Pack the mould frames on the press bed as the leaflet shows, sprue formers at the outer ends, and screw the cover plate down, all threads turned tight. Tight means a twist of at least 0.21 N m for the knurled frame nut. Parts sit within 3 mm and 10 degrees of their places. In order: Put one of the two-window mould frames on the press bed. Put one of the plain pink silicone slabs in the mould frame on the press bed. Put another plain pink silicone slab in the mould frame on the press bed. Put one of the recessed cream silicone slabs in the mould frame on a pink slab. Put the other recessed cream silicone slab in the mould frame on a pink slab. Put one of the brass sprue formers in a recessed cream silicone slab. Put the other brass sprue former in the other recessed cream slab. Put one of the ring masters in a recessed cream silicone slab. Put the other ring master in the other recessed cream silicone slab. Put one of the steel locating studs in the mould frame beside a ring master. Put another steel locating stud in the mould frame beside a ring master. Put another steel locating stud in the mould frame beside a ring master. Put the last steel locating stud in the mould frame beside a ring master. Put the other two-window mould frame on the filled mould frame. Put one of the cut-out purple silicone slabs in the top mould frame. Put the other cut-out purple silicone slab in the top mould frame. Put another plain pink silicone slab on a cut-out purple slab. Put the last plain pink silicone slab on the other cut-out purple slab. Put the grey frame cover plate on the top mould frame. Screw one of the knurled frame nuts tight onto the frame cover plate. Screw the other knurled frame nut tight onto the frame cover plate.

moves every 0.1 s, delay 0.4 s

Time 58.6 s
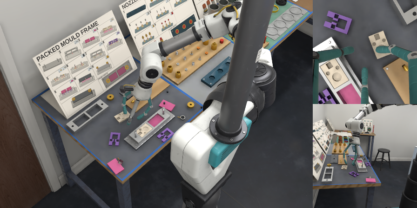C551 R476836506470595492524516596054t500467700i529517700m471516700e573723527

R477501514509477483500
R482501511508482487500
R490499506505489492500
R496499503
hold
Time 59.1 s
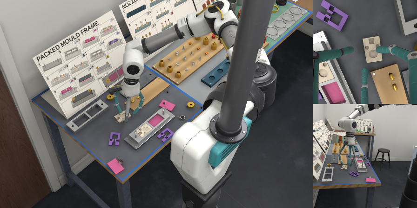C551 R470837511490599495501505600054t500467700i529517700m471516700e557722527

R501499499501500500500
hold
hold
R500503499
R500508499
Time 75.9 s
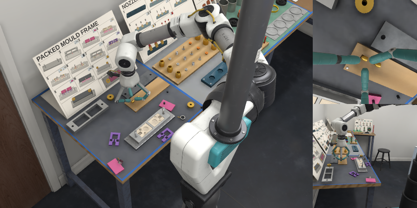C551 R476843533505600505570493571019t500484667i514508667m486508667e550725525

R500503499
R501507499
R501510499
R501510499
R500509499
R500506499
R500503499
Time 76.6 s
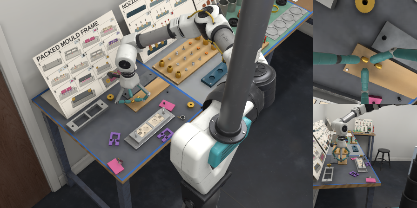C551 R476845533505600505570493571021t500483667i515509667m485509667e549726525

hold
Rt500499501
hold
hold
Rt500504501i496498500m504498500
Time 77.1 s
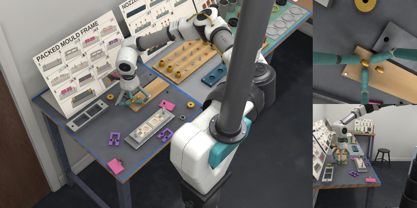C551 R476848533504600505570493571021t500484667i515509667m485509667e548728524

hold
Rt500504501i496498500m504497500
Rt500504500i496497500m504497500
Rt500504500i496497500m504497500
Rt500499501i496497501m500501500
Rt500501499i498499498m503499498
Ri497499497m504498497
R501500498t500502499
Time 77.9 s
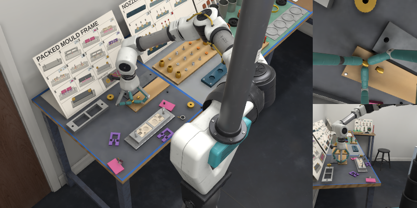C551 R476848533504600505570494571010t500489667i510506667m489506668e548728524

R501497498
R501495498t500501500
R500492499
R500484499
R499472499
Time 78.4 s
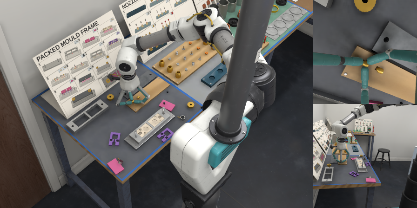C551 R476848533504600505570493571009t500490666i510505668m490506668e548728524

R501459497e509476507
R503448496
R513452488
R527467476499499500500
R541485466498499501500
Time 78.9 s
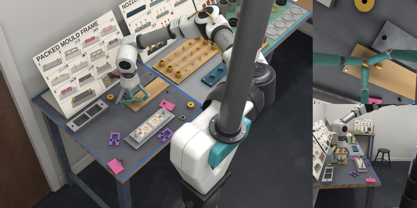C551 R476844533505600505570493571009t500489667i510506668m490506668e550726525

R548495461
R550498459498500501500
R550499458498500501500
R543507463498500501500
R533522471e521506498
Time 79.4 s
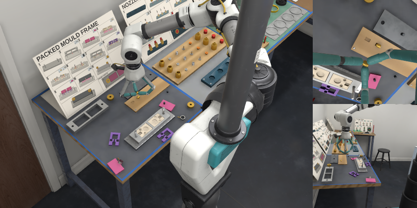C551 R484828526503600505569494572009t500489667i510506668m490506668e561715528

R520534482
R509537491499500499500
R503528496
R501516498i496499498m503498499
hold
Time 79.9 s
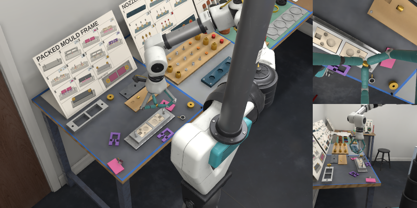C551 R503830511501600503569497572009t500489667i510506668m490506668e578715528

hold
hold
R499499499499501501500
R499499499498502502500i496499497
R499499499498503503500
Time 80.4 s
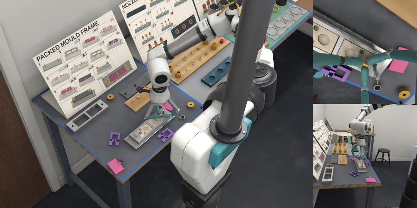C551 R506841508502600502569497572009t500489667i510506668m490506668e576720528

R499499499498503503500
R500501498
R500503498
R500503498
R500502498
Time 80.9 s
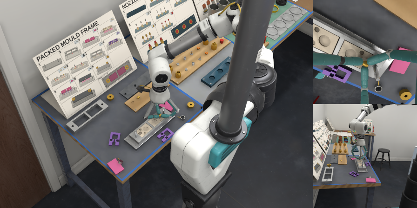C551 R505841508500600500571500571009t500489667i509506667m489505668e577720528

R501501499
hold
hold
hold
Rt500501500i497498498m504499498
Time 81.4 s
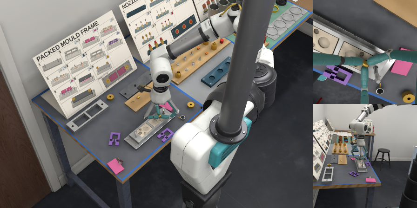C551 R505842508498600499572502570009t500489667i509506667m489505668e578721527

hold
hold
Rt500501500i498499499m502499499
Rt500500499i499500500m500500501
Rt500499500i501501500m499500500
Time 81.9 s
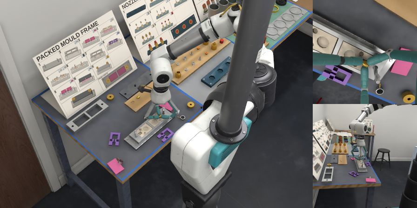C551 R505843508498600499572502570009t500489667i509506667m489505668e578721527

Rt500498500i502501500m498501500
Rt500497500i502502500m497502500
Ri502501500
hold
hold
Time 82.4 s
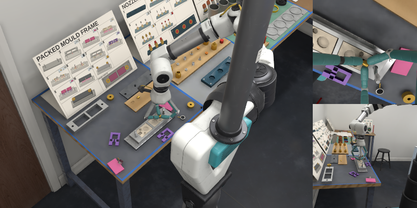C551 R505843508498600499572502570010t500489667i510506667m489506668e578721527

R500498499
R500496499
R500493499m500500499
R500490498m501500499
R500490498
R500493498t500499501
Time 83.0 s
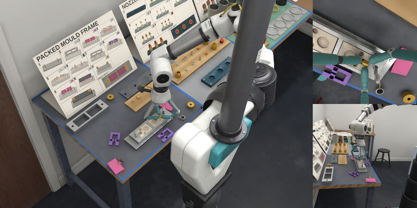C551 R505843508498600499572502570016t500486667i512507667m486507668e578721527

hold
hold
hold
R500484499t500498500i503501500m498501500
R498471501
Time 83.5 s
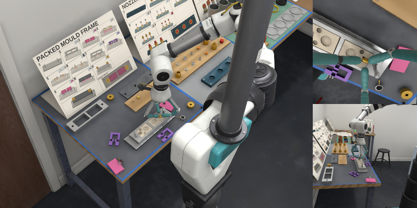C551 R505840508498600499572502570016t500486667i512507667m487507667e579719527

R489462512501500499500t500498500i502501500
R478465525502500498500
R466478538502499497500e473492503
R459492546503499497500e462496503
R456501550503499497500
R458507550504499497500
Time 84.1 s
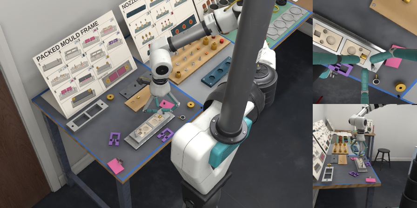C551 R504831511499600499572502570021t500483668i515508667m485508668e581716528

R465519543503499497500
R474532533503499498500
R486538519
R495534509
R501522502
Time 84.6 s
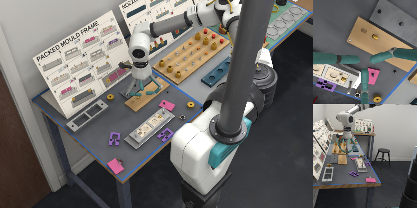C551 R487829531504600503571496571021t500483668i515508667m485508668e565715529

hold
hold
hold
hold
R500503498
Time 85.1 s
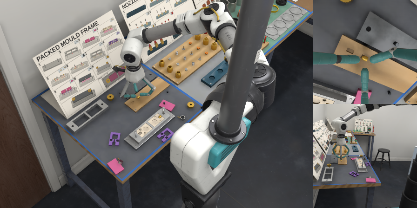C551 R482843539505600504570493571021t500483668i515508667m485508668e554724526

R500507498500499500500
R500510498
R500510499
R501508499
R501506499
R501503499
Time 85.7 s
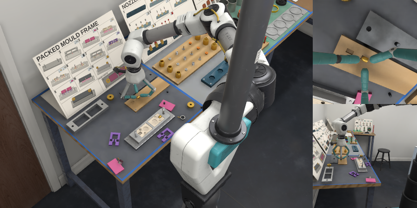C551 R482844539505600505570493571021t500483668i515508667m485508668e554725526

hold
hold
Rt500502501i498499500m503499500
Rt500504501i496498500m504498500
Rt500504501i496498500m504498500
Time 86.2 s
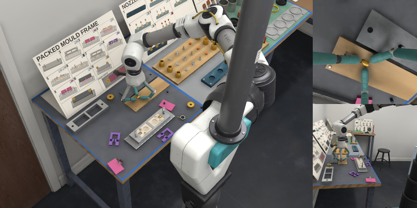C551 R482848539505600504570493572021t500483667i515508667m485508668e553727525

Rt500504500i496498500m504497500
Rt500504500i496498500m504497500
Rt500504501i496498500m501500500
Rt500501500i498499499m502499498
Rt500500499i497498497m504498497
hold
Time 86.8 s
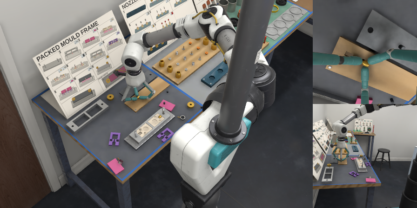C551 R482848539505600505570493572011t500488667i511506667m490506668e553727525

R500498499
R500496499
R500493499
R500491498500502501500i497499498
R500488493500509501500
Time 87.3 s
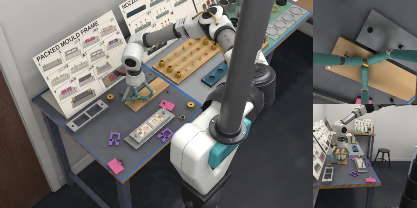C551 R482848539505600505570493572009t500490666i510506667m490506668e553727525

R501487487500519500500m503499498
R501488480500531500500
R501490476500540500500
R501492473500545501500e502496501
R502494473500547501500
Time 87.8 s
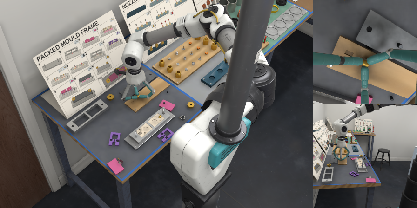C551 R482846539504600504570494571010t500489667i511505667m490505668e554726526

R502495473500548500500
R502496473500548500500
R502496472500548500500
R502496472500548501500
R503496472500548501500
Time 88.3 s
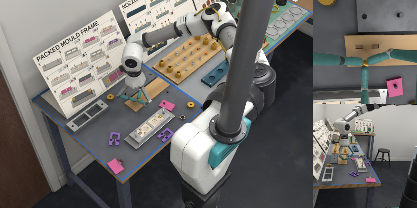C551 R483842529505600502598495520010t500489667i511505667m490505667e555723526

R502496473500548501500e507499501
R502496472500548500500
R502496473500548500500
R502496472501548500500
R502497472501548500500
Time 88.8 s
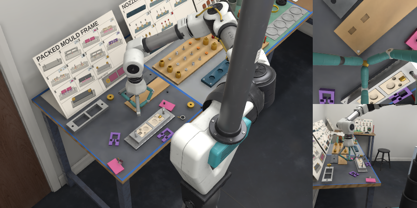C551 R483841519504600498590496457010t500489667i511505667m490505667e557724527

R502497472501548500500
R502497472500548500500
R502497472500548500500e501504499
R502498472501548500500e499504499
R502498472501548500500e497505498
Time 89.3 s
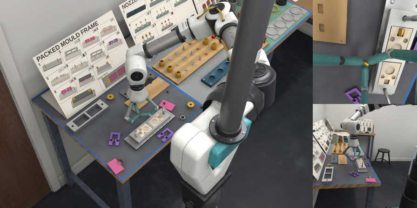C551 R484840507501600497540497408010t500489667i511505667m490506667e559724527

R502500473501546499500i496500498e497508498
R501503476500537500500
R501506479500527500500
R501505486500515500500
hold
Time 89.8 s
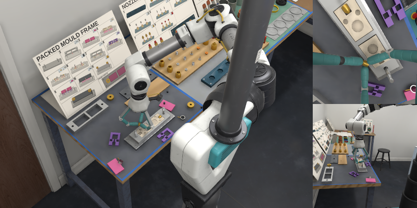C551 R485839494499600498463498407010t500489667i511505667m490506667e558726526

hold
R500499499
hold
hold
R500499499501500499500
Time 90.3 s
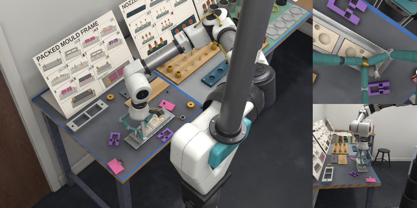C551 R485841487499600499431498428010t500489667i510506667m490506667e557730525

R501499499502499498500
R501500499502498498500
R501500499502498498500
R501502499
R500502499
R500503499
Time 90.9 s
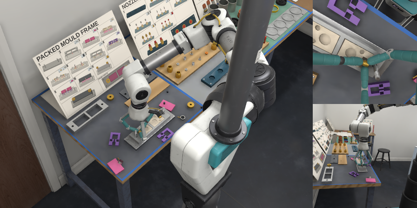C551 R485841487500600500431500427010t500489667i510506667m490506667e556730525

R500502498501500500500
R500501498
R500500498
hold
hold
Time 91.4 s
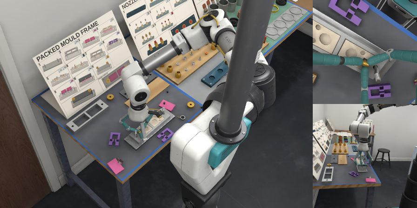C551 R486843488501600501432502426010t500489667i510506667m490506667e554730525

Ri499499499m502500499
Rt500501500i499500500m501500500
Rt500499500i501501500m499500500
Rt500498500i502501500m498501500
Rt500497500m498501500
hold
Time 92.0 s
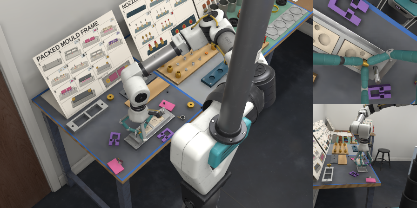C551 R486843487501600502432502426010t500489667i510506667m490506667e554730525

R500498499t500498501i501500500
R500496499
R500493499
R500490498
R500490498
hold
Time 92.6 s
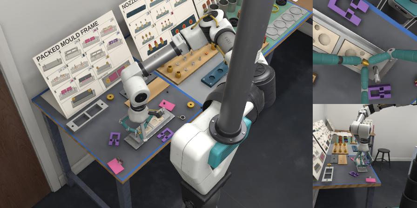C551 R486843487501600502432502426015t500486667i512507667m488507668e554730525

hold
hold
hold
R499485498500497500500
R499472497500492500500
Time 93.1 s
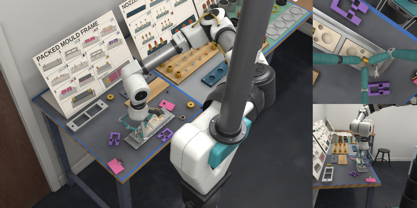C551 R486840487501600502432502426016t500485668i513507667m488507668e554729525

R497465495500478500500e502478505
R497469492500464500500e498478504
R495473489500454500500e494479503
R493477487499450500500e493482502
R492480484499449499500
R490483482500448499500
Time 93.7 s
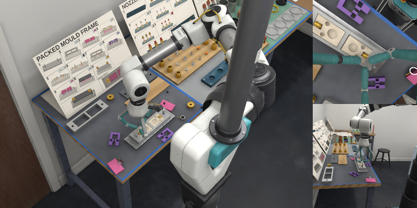C551 R485833487501600502440502420016t500485668i513507667m488507668e555725526

R489486479500448500500
R488489477500448500500
R487493477499449500500e480493496
R487495476500448500500e476493494
R487498476500448499500e476494494
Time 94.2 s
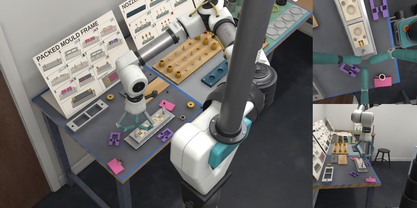C551 R482823482500600501508501400016t500485668i513507667m488507668e550718526

R487498475500448499500e476496493
R487499476500449500500e477497492
R487499476499449500500e477497491
R487499476499449500500
R487499476500450500500
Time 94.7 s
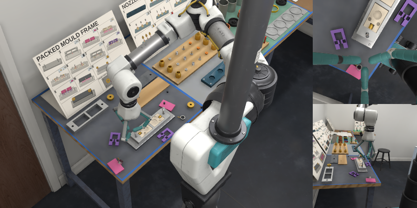C551 R477821472499600501576501435016t500485668i513507667m488507668e540715524

R488499477500456500500
R490499480500465500500
R493499486500479500500
R496499493500490500500
hold
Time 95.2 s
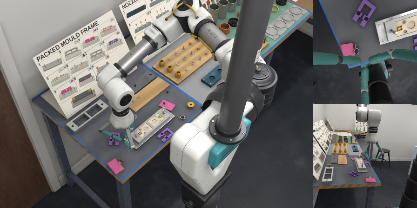C551 R471820462500600500600500506016t500485668i513507667m488507668e528713520

hold
hold
Rt500499501i501500501
Rt500490510i508505510m492505510
Rt500465527i529517527m471517527
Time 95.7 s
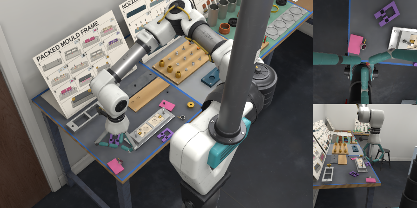C551 R468820457500600500593500537016t500485668i513507667m488507668e523713517

Rt500438529i553531530m446531530
Rt500440518i558533518m442534518
hold
Rt500482499i516509499m484509499
hold
hold
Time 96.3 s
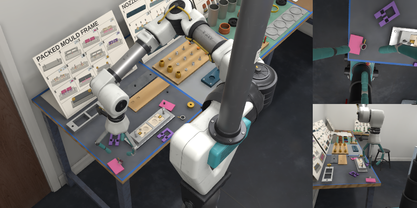C551 R468820457500600500593500537093t500445696i545526696m455526696e523713517

Rt500498498i502502498m497502498
Rt500505502i494497502m505497502
Rt500510503i492495503m509495503
Rt500510503i492495503
Rt500510503i492495503m509495503
Rt500510502i491495502m509495502
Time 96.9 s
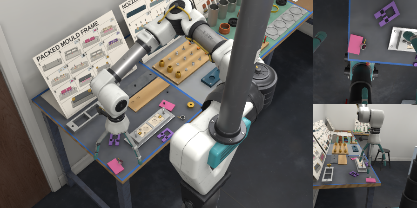C551 R468820457500600500593500537175t500403699i584548699m416548700e523713517

Rt500510502i491495502m509495502
Rt500510502i491495502m509495502
Rt500510502i491495502m509495502
Rt500510502i491495502m509495502
Rt500510501i491495501m509495501
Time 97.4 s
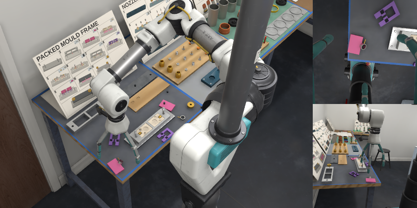C551 R468820457500600500593500537151t500419704i572541704m429541704e523713517

Rt500510501i491495501m509495501
Rt500510501i491495501m509495501
Rt500479495i521512493m479512493
R501501499499500502500t500477492i519511492m481511492
R502504500497500504500t500486493i510506493m489507493
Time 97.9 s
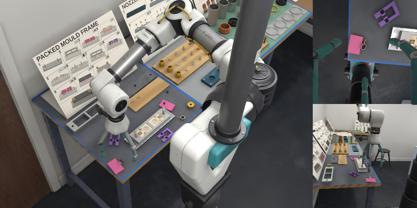C551 R468820457500600500593500537118t500435707i557533706m443533707e523713517

R503506501496500506500t500503497i496497498m504498498
R504507501495500507500t500510500i490494500m509495500
R504508501494500508500t500512500i489494500m510494500
R504509501493500509500t500512500i490494500m509494500
R504510501491500511500t500511500i490494500m510494500
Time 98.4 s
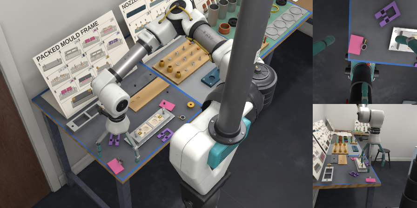C551 R468821457498600499593502537145t500421700i568540700m432540700e524714518

R505511502491500512500t500512500i489494500m510494500
R505512502490500513500t500512500i489494500m510494500e544513511
R505512502490500513500t500512500i490494500m510494500
R504513502490500513500t500512500i490494500m510494500
R504513502490500512500t500512500i490494500m510494500
